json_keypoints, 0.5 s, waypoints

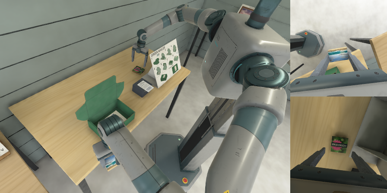R 451 -557 100, 0 0 -100, -89 46 0, 111. L 532 347 213, 0 1 -100, 82 58 0, 74. Base. Camera 483 604 910, -9 -68 -73, -99 -2 14
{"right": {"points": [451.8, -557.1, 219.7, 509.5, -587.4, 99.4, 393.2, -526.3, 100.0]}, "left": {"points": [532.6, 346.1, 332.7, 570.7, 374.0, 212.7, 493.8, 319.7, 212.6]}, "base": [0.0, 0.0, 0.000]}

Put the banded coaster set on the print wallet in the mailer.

{"right": {"points": [442.7, -569.6, 197.3, 500.4, -599.0, 76.8, 383.5, -539.1, 77.9]}, "left": {"points": [533.3, 346.1, 332.4, 566.9, 370.7, 212.5, 498.9, 322.8, 212.4]}, "base": [0.1, -0.1, 0.000]}
